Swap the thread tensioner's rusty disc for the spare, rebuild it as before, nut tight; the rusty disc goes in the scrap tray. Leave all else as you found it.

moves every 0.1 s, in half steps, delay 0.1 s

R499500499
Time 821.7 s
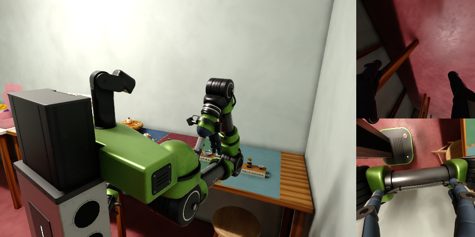C517 R524587415500600500561500579126t500425646i512574647m488574647e553611454 L399731517493588547438533429126t500575645i512426647m488426647e408689419

hold
hold
L499498499
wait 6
R500496497 L499496499
R500490497e500490500 L499490499e500490500
R499480499e500480500 L500480500e500480500
R499468499e500470500 L501470499e500468500
R497458497e500460500 L501460499e500458500
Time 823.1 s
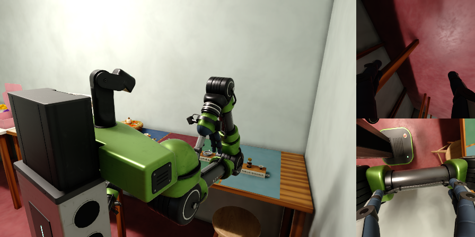C517 R524585415500600500561500579126t500425646i512574647m488574647e553609454 L399729517493588547438533429126t500575645i512426647m488426647e408687419

R499448499e500450500 L499448499e500452500
R499440499e500442500 L499438499e500450503
R499438499e501438501 L499436499e500450503
R499442499e500444500 L500442500e500450503
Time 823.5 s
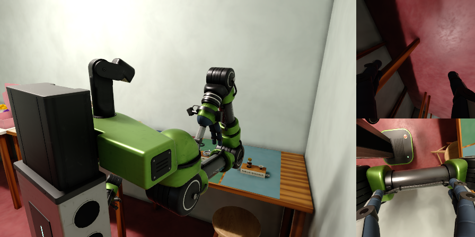C517 R524577415500600500561500579126t500425646i512574647m488574647e553601454 L399721517493588547438533429126t500575645i512426647m488426647e408680419

R499446499e500448500 L500446500e500450503
R500448497e500450500 L500448500e500450500
R499450496e500452500 L499452499e500450500
R499450496e500452500 L499450499e500450500
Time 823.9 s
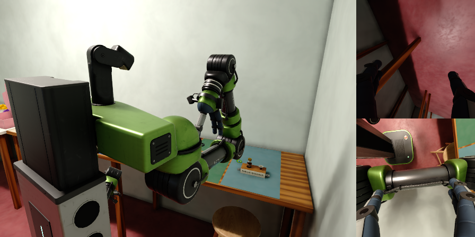C517 R524567416500600500561500579126t500425646i512574647m488574647e553591454 L399711517493588547438533429126t500575645i512426647m488426647e408671419

R497452497e500454500 L499452499e500450500
R499448499e500450500 L500448500e500450500
R499450499e500452500 L500450500e500450500
R499448499e500450500 L499446499e500450500
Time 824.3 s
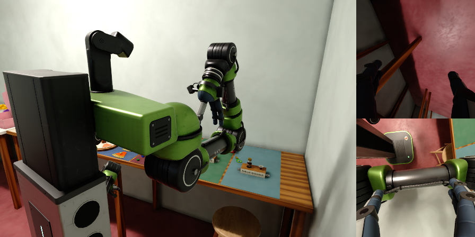C517 R524558415500600500561500579126t500425646i512574647m488574647e553582454 L399702517493588547438533429126t500575645i512426647m488426647e408662419

R499450499e500452500 L499448499e500450500
R499450499e500452500 L499450499e500450500
R499450499e500452500 L499450499e500450500
R499448499e500450500 L500448500e500450500
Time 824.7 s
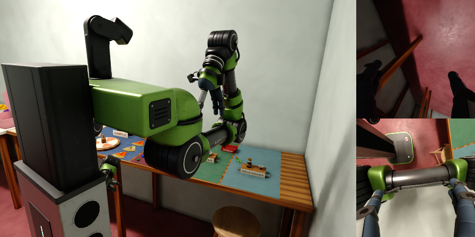C517 R524548415500600500561500579126t500425646i512574647m488574647e553571454 L399692517493588547438533429126t500575645i512426647m488426647e408651419

R500448497e500450500 L499448499e499448501
R499448496e500450500 L500448500e500448500
R499448496e500448500 L499448499e500448500
R497450497e500452500 L500450497e500448500
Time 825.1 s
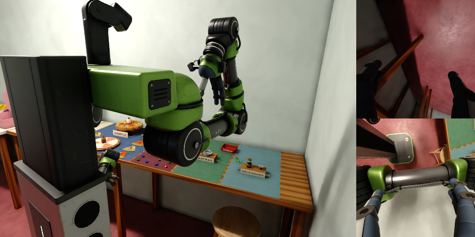C517 R524540415500600500561500579126t500425646i512574647m488574647e553564454 L399684518493588547438533429126t500575645i512426647m488426647e408644419

R499448499e500450500 L500448497e500448500
R499448499e500450500 L499448499e500448500
R499446499e500450500 L500446500e500448503
R499450499e500452500 L500450500e500448500
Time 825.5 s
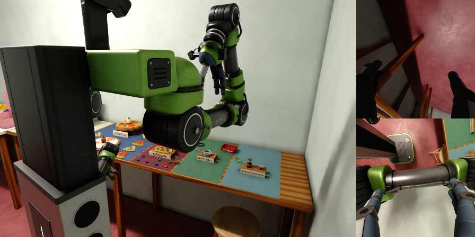C517 R524530415500600500561500579126t500425646i512574647m488574647e553553454 L399674517493588547438533429126t500575645i512426647m488426647e408632419

R499458499e499460499 L499458499e500448500
R499468499e499470499 L499468499e499456499
R499478496 L499478499e500470500
hold
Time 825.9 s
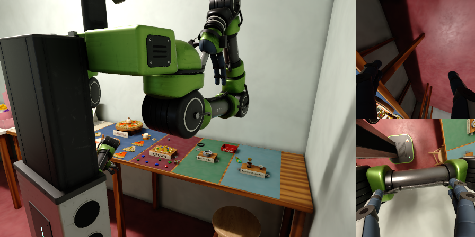C517 R524523416500600500561500579126t500425646i512574647m488574647e553547454 L399667518493588547438533429126t500575645i512426647m488426647e408624419

hold
R499498499
hold
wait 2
R499494499 L499496499
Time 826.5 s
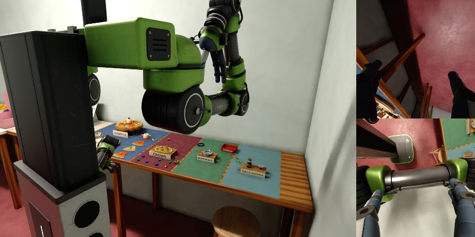C517 R524522415500600500561500579126t500425646i512574647m488574647e553546454 L399666518493588547438533429126t500575645i512426647m488426647e408624419

R499488499e500490500 L499488499e500490500
R499478499e500480500 L499478499e500480500
R499468496e500470500 L499466499e500466500
R499458496e501460499 L500456497e500456500
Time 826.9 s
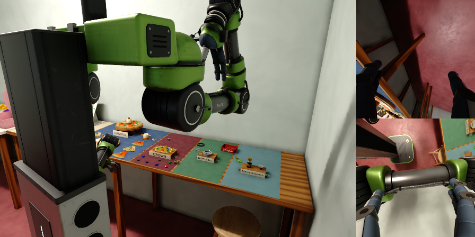C517 R524520416500600500561500579126t500425646i512574647m488574647e553545454 L399664518493588547438533429126t500575645i512426647m488426647e408623418

R499446496e500448500 L500446497e499450501
R499438499e501440501 L500438497e500448503
R499434499e501436501 L499436499e500450503
R499440499e500442500 L500440500e500450503
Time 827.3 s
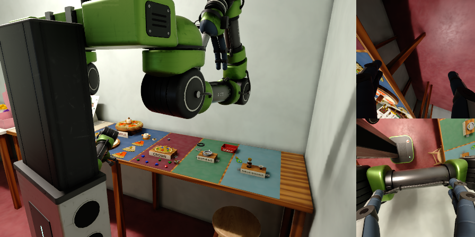C517 R524510415500600500561500579126t500425646i512574647m488574647e553536454 L399654517493588547438533429126t500575645i512426647m488426647e408614418

R497446497e500448500 L500446500e500450503
R497448497e500450500 L500448500e500450503
R497450497e500452500 L499450499e500450500
R500448497e500450500 L499448499e500450500
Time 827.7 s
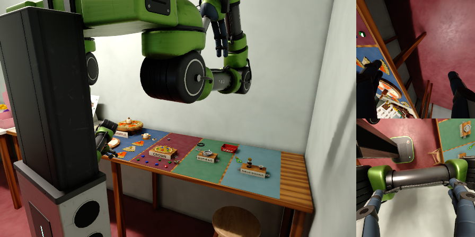C517 R524499415500600500561500579126t500425646i512574647m488574647e553523454 L399644518493588547438533429126t500575645i512426647m488426647e408603419

R500450497e500452500 L499450499e500450500
R500448497e500450500 L499448499e500450500
R497450497e500452500 L499450499e500450500
R497450497e500452500 L499450499e500450500
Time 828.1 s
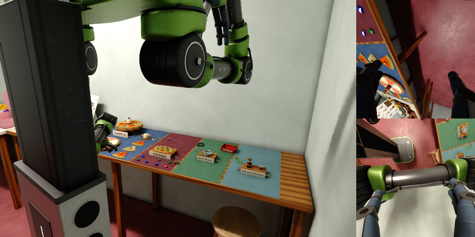C517 R524490415500600500561500579126t500425646i512574647m488574647e553514454 L399635518493588547438533429126t500575645i512426647m488426647e408594419

R497450497e500452500 L499448499e499450501
R499450499e500452500 L499450499e500450500
R499448499e500450500 L499448499e499450501
R499448499e500450500 L499448499e499450501
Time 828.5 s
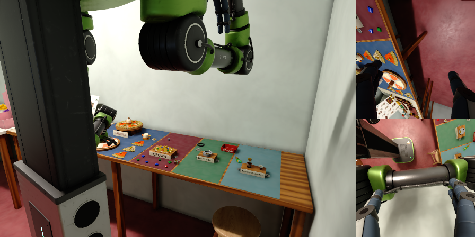C517 R524483415500600500561500579126t500425646i512574647m488574647e553508454 L399627518493588547438533429126t500575645i512426647m488426647e408588419

R497448497e500448500 L499446499e499450501
R499448496e500450500 L499448499e499450501
R499450496e500452500 L499450499e499450501
R499450496e500452500 L499450499e499450501
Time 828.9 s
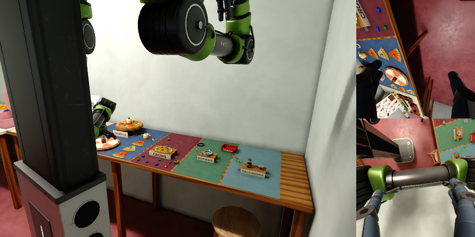C517 R524474415500600500561500579126t500425646i512574647m488574647e553499454 L399618518493588547438533429126t500575645i512426647m488426647e408579419

R499450499e500452500 L500450497e500450500
R499450499e500452500 L500450497e500450500
R499450499e500454500 L500450497e500450500
R497452497e500454500 L499452499e500450500
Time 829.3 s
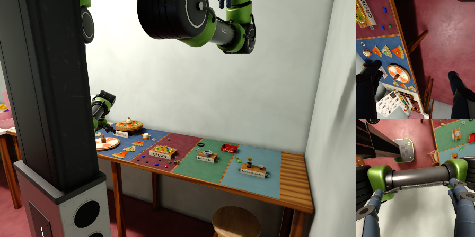C517 R524464416500600500561500579126t500425646i512574647m488574647e553488454 L399608517493588547438533429126t500575645i512426647m488426647e408568419

R497458497e499460499 L499458499e500450500
R499468496e499470499 L499468499e500456500
R499478496 L499478499e500470500
hold
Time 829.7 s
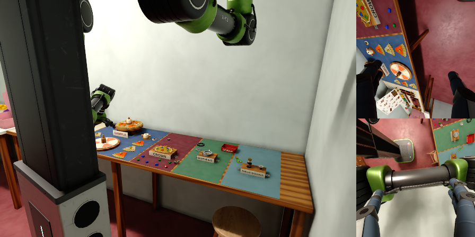C517 R524458415500600500561500579126t500425646i512574647m488574647e553483454 L399602518493588547438533429126t500575645i512426647m488426647e408561418

hold
R499498499
hold
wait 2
B501500501
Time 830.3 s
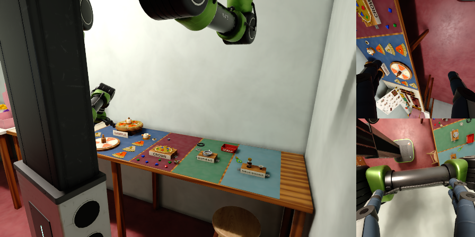C517 R524457416500600500561500579126t500425646i512574647m488574647e553482454 L399602518493588547438533429126t500575645i512426647m488426647e408559418

B507501504
B516504510
B526506517
B535508523
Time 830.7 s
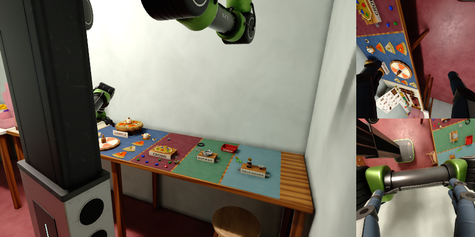C517 R525457419500600500559500581126t500425646i512574647m488574647e554482458 L398601520492588548439534428126t500575645i512426647m488426647e409559421

B542510528
B547511532
B551512534
B552513534
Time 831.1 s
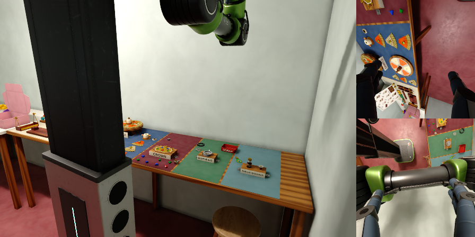C517 R532457447500600500552500586126t500425646i512574647m488574647e556482484 L396602535488588546446533423126t500575645i512426647m488426647e414559435

B551513534
B548512533
B544510530
B538508525
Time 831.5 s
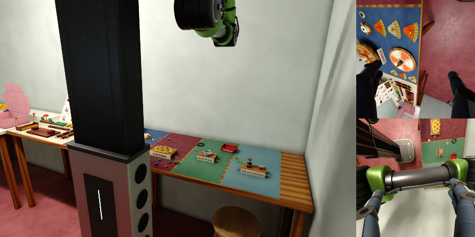C517 R534457477500600500543500590126t500425646i512574647m488574647e555481517 L391602551483588545454533417126t500575645i512426647m488426647e419559453

B530507520
B521505514
B511502507
hold
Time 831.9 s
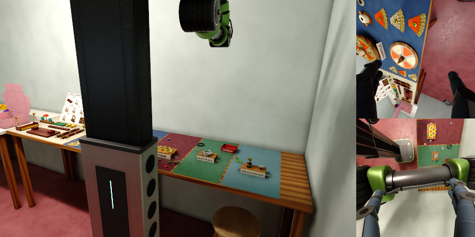C517 R535457494500600499538500593126t500425646i512574647m488574647e552481537 L387602559481588543459533415126t500575645i512426647m488426647e421559464

hold
hold
hold
hold
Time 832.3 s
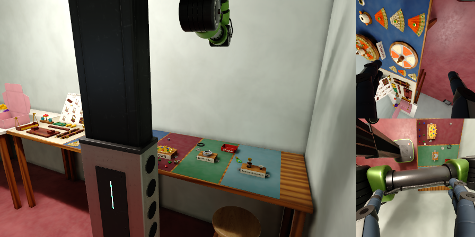C517 R535457491500600500538500593126t500425646i512574647m488574647e553481538 L387601557481588544459534415126t500575645i512426647m488426647e422559465

hold
hold
hold
hold
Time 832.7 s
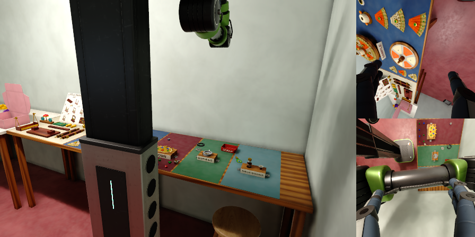C517 R535457494500600500538500593126t500425646i512574647m488574647e553482538 L387602559481588544459533415126t500575645i512426647m488426647e421559465

hold
hold
hold
R511498497497512511500
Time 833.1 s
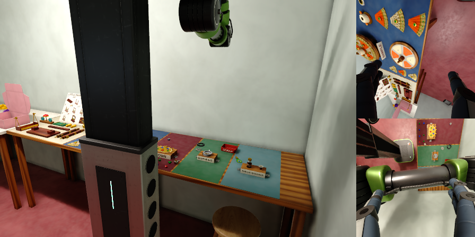C517 R535457493500600500538500593126t500425646i512574647m488574647e553482538 L387601558481588544459533415126t500575645i512426647m488426647e421559465

R523496494493522521500
R531496492493532530500
R535498490494534531500t500504500i500496500m500496500
R535502493497536531500t500512500i500488500m500488500
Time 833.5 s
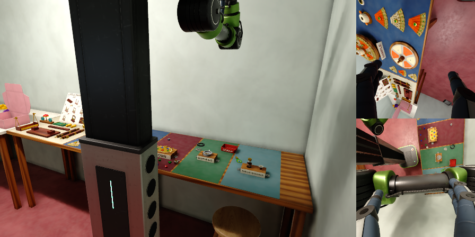C517 R538457493487599497549509587126t500425646i512574647m488574647e564484532 L387602559481588544459533415126t500575645i512426647m488426647e421559465

R533504499500536531500
R527510504501538530500t500511499i500490499m500490499
R524514510503538528500t500511499i500490499m500490499
R524520513504540527500t500511500i500489500m500489500
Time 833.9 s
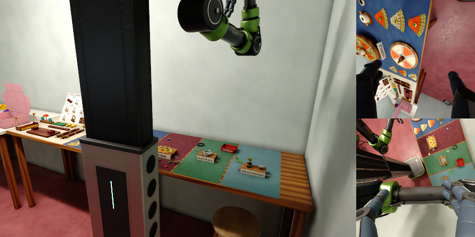C517 R544458493467594503566521572100t500441645i512558647m488558647e584494514 L388601558481588544459533415126t500575645i512426647m488426647e422559465

R525524517503540525500t500512500i500488500m500488500
R525530520503540525500t500513498i500487498m500487498
R524536524504540524500t500512494i500488494m500488494
R522542528506540525500t500513488i500487488m500487488
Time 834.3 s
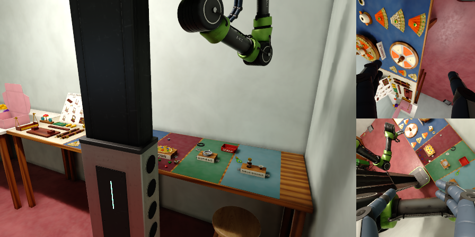C517 R548462497455589512576531557074t500454644i512545645m488545645e589502503 L387601558481588544459533415126t500575645i512426647m488426647e421559465

R522544531507542524500t500512486i500488486m500488486
R524548535506542523500t500511490i500489490m500489490
R525550537506542523500t500505497i500499499m500499499
R527554538506540523500t500503498i500499499m500499499
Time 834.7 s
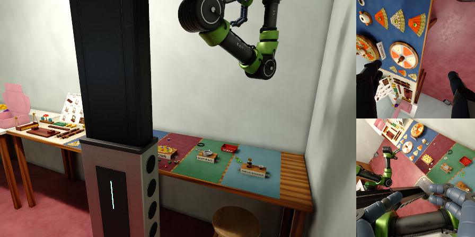C517 R553471503448581527583541538044t500469631i512530632m488530632e589516491 L388601558481588544459533415126t500575645i512426647m488426647e421559465

R527556538506540523500t500504499i500498499m500498499
R528558540506542523500t500503499i500498498m500498498
R528560540506542523500t500503500i500498499m500498499
R531564540506542523500t500504499i500497499m500497499
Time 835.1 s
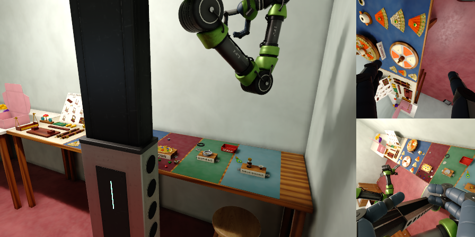C517 R559482512445571545583554516039t500472630i512529631m488529631e581534479 L388601558481588544459533415126t500575645i512426647m488426647e421559465

R532566538506542523500t500509495i500492497m500492497
R534568537506542523500t500502499i500498499m500498499
R534570537503542523500t500498501i500499501m500499501
R534574537503542523500i500501501m500501501
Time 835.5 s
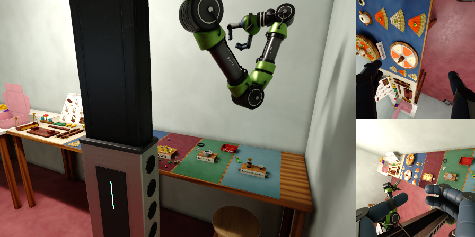C517 R565494519449561560576565497031t500477628i512525630m488525630e569547470 L388601558481588544459533415126t500575645i512426647m488426647e421559465

R532576536503542523500
R532578536503542523500
R532578536503542523500
R534578537503542523500
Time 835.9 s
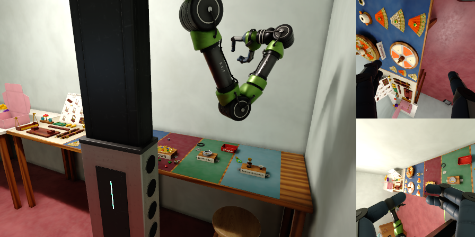C517 R571506526456554572564575483034t500474630i512525630m488525630e557554465 L387601558481588544459533415126t500575645i512426647m488426647e421559465

R532578538501542524500
R534576540503542525500
R534576540503540525500
R534576540504540524500
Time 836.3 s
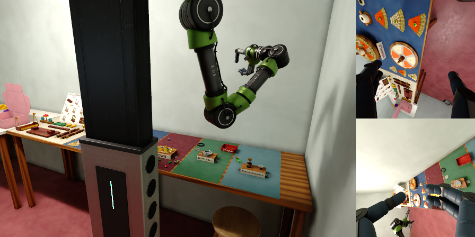C517 R578521534469547583543584469034t500474630i512525630m488525630e538561458 L387601558481588544459533415126t500575645i512426647m488426647e421559465

R534576540504540524500
R534576540503542525500
R534576537503542525500
R535578536501542524500
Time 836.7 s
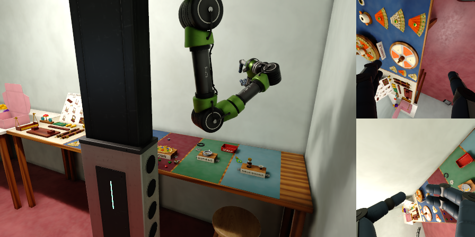C517 R584533541481542589524590463034t500474630i512525630m488525630e529563455 L387601558481588544459533415126t500575645i512426647m488426647e421559465

R535578533501542521500
R534576531501544521500
R532576527501544521500
R531574523500544523500
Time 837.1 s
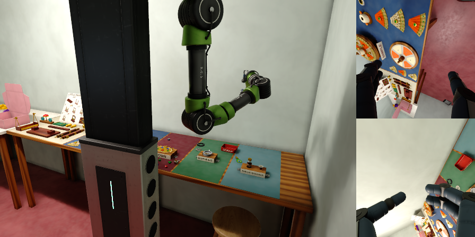C517 R591546547499540592501592460034t500474630i512525630m488525630e519564451 L387601558481588544459533415126t500575645i512426647m488426647e421559465

R530572519500544523500
R528570514498544521500
R527566510498544521500
R524564507498542521500
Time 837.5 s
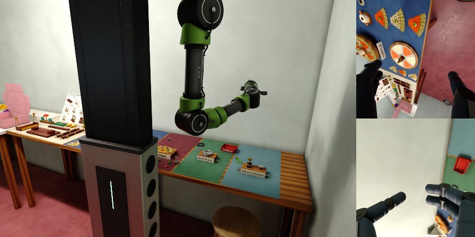C517 R598561551520542589476590463034t500474630i512525630m488525630e512563446 L387601558481588544459533415126t500575645i512426647m488426647e421559465

R521560502497542523500
R518558499497542523500
R517554494497542523500
R514554492496542524500
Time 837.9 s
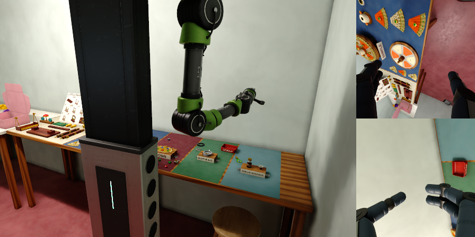C517 R602571551535546581455585471034t500474630i512525630m488525630e510563443 L387601558481588544459533415126t500575645i512426647m488426647e421559465

R513552487496542527500
R510550484496540527500
R506552483494538528500
R503552480491538528500
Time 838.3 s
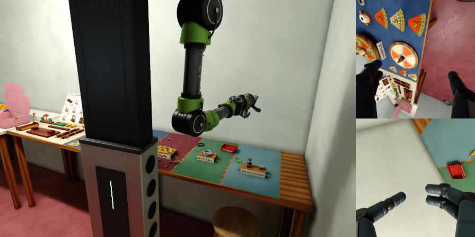C517 R604581549545555570436575482034t500474630i512525630m488525630e511563442 L387601558481588544459533415126t500575645i512426647m488426647e421559465

R502554479490536530500
R500552477490536530500
R499552476490536530500
R499550473490536530500
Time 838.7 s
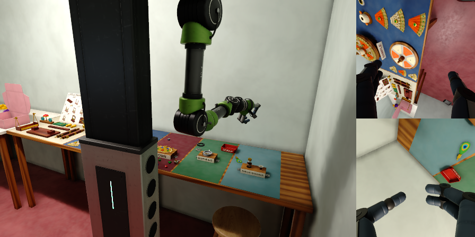C517 R605590545548566558423563492034t500474630i512525630m488525630e512563442 L387601558481588544459533415126t500575645i512426647m488426647e421559465

R499550473489534531500
R499550470489534531500
R497550469486534531500
R499550467486534531500
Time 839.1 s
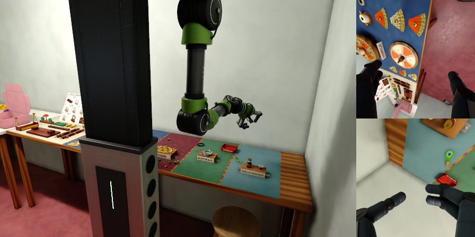C517 R605599540545578544412548506034t500474630i512525630m488525630e515563445 L387601558481588544459533415126t500575645i512426647m488426647e421559465

R497548466486534531500
R497546466486534531500
R497546466486534531500
R497546466486534531500
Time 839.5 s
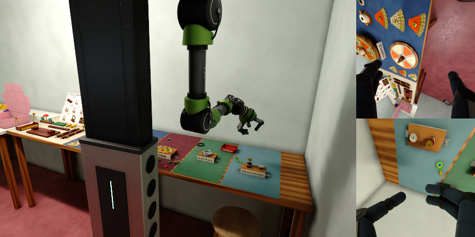C517 R604608534537589528408532522034t500474630i512525630m488525630e518564450 L387601558481588544459533415126t500575645i512426647m488426647e421559465

R496548467487532532500
R496548467487532532500
R495546466486532531500
R495546466486534531500
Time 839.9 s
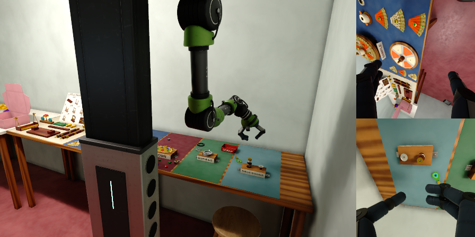C517 R603617529523596515409516538034t500474630i512525630m488525630e523563457 L387601558481588544459533415126t500575645i512426647m488426647e421559465

R493546465486534531500
R493546465486534531500
R493542465486532528500
R494528475491522520500
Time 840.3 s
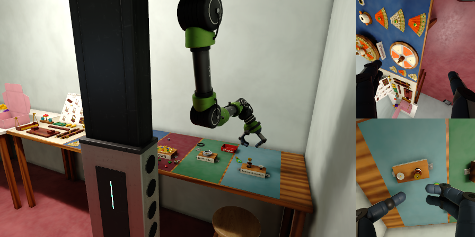C517 R602627522505600502418503558034t500474630i512525630m488525630e530562465 L387601558481588544459533415126t500575645i512426647m488426647e421559465

hold
hold
hold
hold
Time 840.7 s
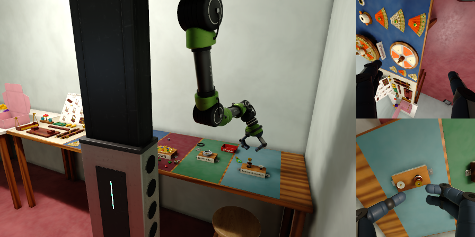C517 R601628520500600500421500561034t500474630i512525630m488525630e531561466 L387601558481588544459533415126t500575645i512426647m488426647e421559465

hold
hold
R499498499
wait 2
R497506500500514500500t500502499i500499500m500499500
R497514503500530500500t500505498i500497499m500497499
